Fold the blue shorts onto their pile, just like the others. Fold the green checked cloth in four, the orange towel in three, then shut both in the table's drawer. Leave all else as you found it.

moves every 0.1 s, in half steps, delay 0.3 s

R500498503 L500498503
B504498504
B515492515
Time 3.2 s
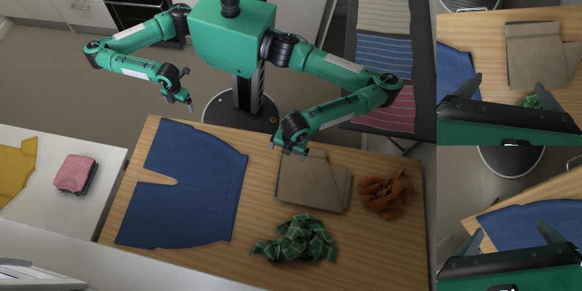C564 R432758424499600500589501454110e350714467 L543754360500600501589501455110e625712401

B529485530
B542479542
B549476549
B552475552
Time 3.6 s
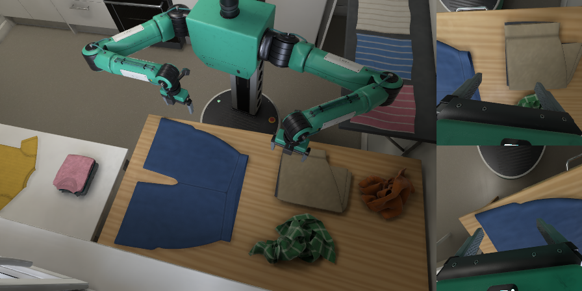C564 R431758420499600500590501457110e349714463 L544753359499600500590501457110e625712401

B548477549
B540481541
B527487528
B512494513
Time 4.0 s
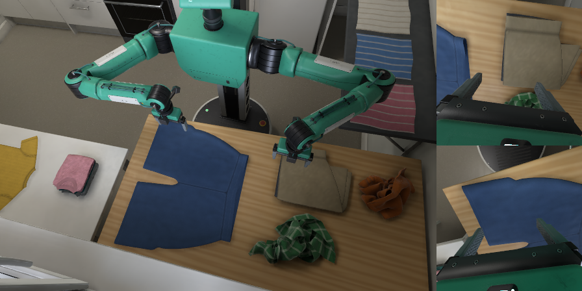C564 R425759396500600500595501470110e339714430 L546754352500600501596500471110e621712406

hold
hold
R492502489498500501460 L491502494500500500460 B501500501
R479510468496500501460 L476510480500500500460
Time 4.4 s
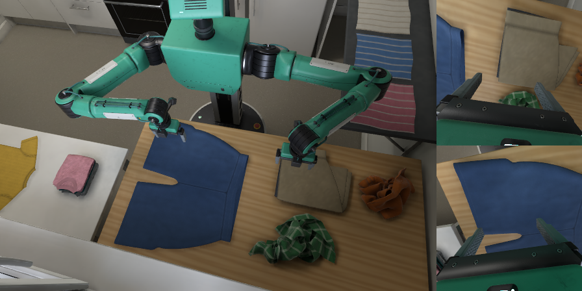C564 R425759385499600501597501477110e336714407 L548754349500600501597500477110e619712409

R468514452493500500460 L463514470497500500460
R464514447491500501468 L457514467496500501460
R461514442490500503500 L452516468496500501500
R458516434490500503500 L450518462496500501500
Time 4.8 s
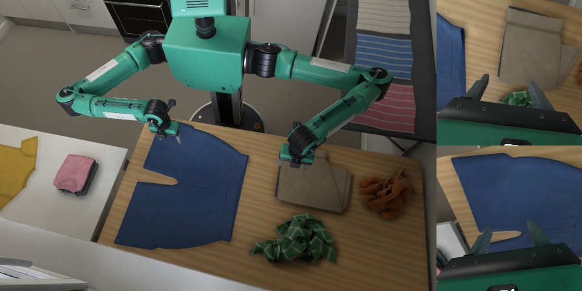C564 R423759381499600498597501477070e336714408 L546755347499600500597501477072e618711407

R454518429490500503500 L448520459496500501500
R454518429488500504500 L447520457496500501500
R457518433487500502500e493506507 L446520460494500502500e459486450
R458516432487500502500 L446520460494500502500e458484452
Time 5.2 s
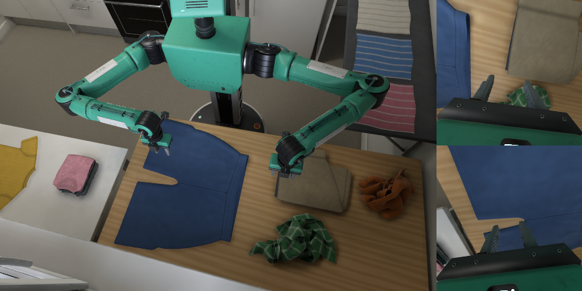C564 R415763368497600492597501477042e333717411 L536759339499600498597500477051e612708397

R455516431488500504500 L448518459
R455516431490500503500 L448520459496500501500
R455518431488500501500 L448520459494500502500
R458516432487500502500 L448520461
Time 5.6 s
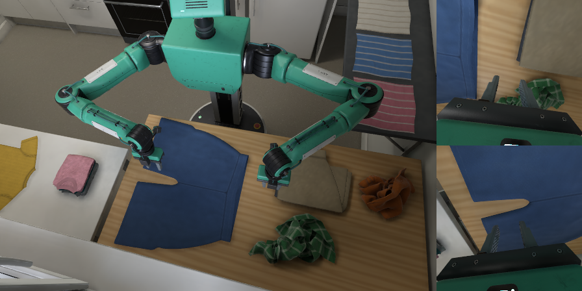C564 R406767353496599484597501477042e331719413 L525764329498600495597500477042e604705387

R458516432488500504500 L448518461496500501500
R458516432488500504500e505506494 L448518459496500501500
R455518431488500504500 L448518459494500502500e446498460
R455516431487500502500 L449520460494500502500
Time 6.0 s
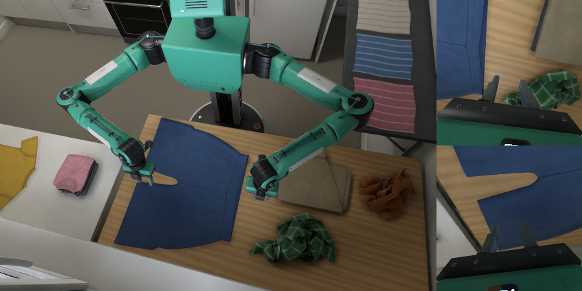C564 R397771338494597476597500477042e331722413 L514769320498600492597500477042e594704377

R458516432488500501500 L449518460494500502500
R458516432490500503500 L448520459496502501500
R460516430488500504500 L448520459496502501500
R457516430487500502500 L448520459496500501500
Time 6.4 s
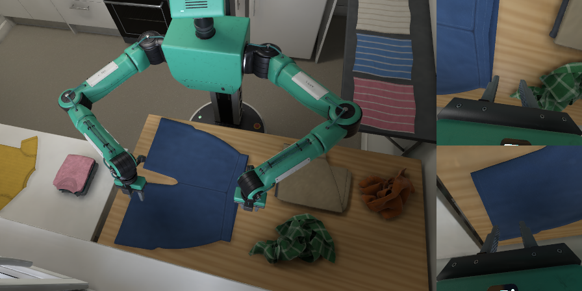C564 R388775323492595469597500477042e332723412 L504773311497599489597500477042e584704369

R458516432487500502500e519512482 L449520460494500502500e438510468
R459516433490500503500e522508479 L449518460494500502500e441508473
R463512438490500503500 L454516464496500501500
R467512447490500503500 L461516469496500501500
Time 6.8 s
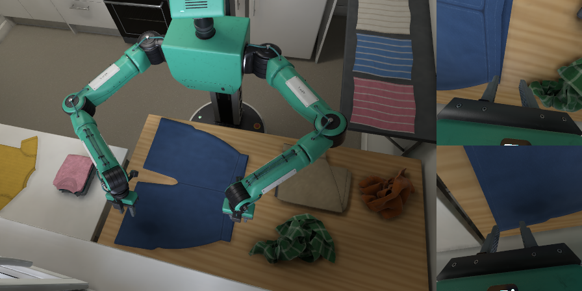C564 R379779308491592462597500477042e334726409 L493778302497599486597500477042e573707362

R475508461 L471510477
R483504473494500502500 L479506485
R493500487 L490502493
hold
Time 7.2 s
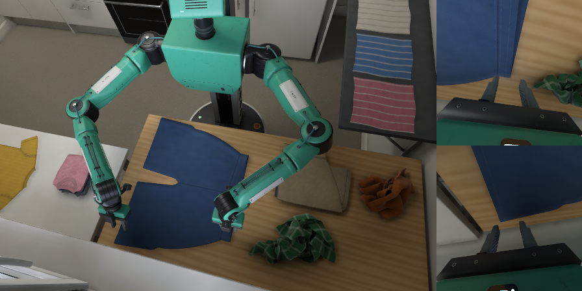C564 R371782295489589456597500477042e338728405 L484782294496599484597500477042e562709357

L501496502
hold
hold
hold
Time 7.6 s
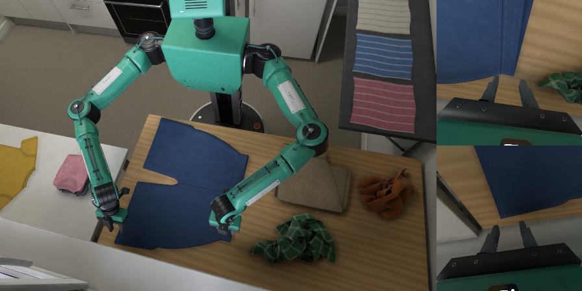C564 R370783292489588454597500477042e340729404 L482783292496599483597500477042e558710355

R500496503 L500498503
L499496506
hold
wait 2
R498502494 L498502497
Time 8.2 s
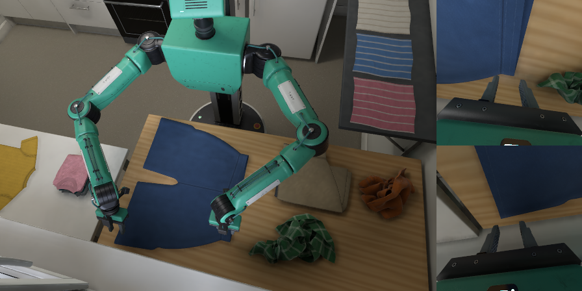C564 R370783292489588454597500477042e340729404 L482783293496599483597500477042e558710355

R495508486 L494506492
R492516476 L490512490
R492522469 L488520487
R493528466 L488530487
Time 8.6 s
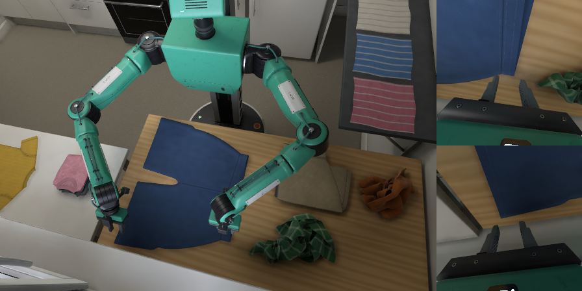C564 R369783292489588454597500477042e340729404 L481783293496598483597500477042e558710355

R493534470 L492538489
R495536479 L495538494e477520492
R497534490 L499536498
R498524497 L500528500
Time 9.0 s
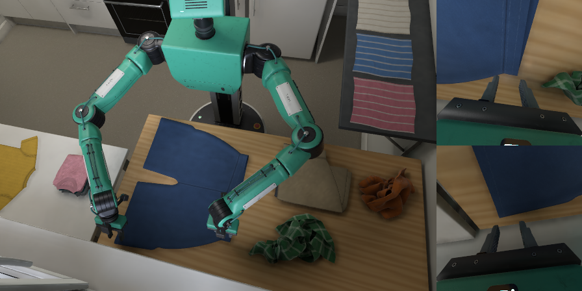C564 R368788286489588454597500477042e345732400 L479787290496599483597500477042e554713354

R500516500 L501520502
R501506502 L501510502
hold
hold
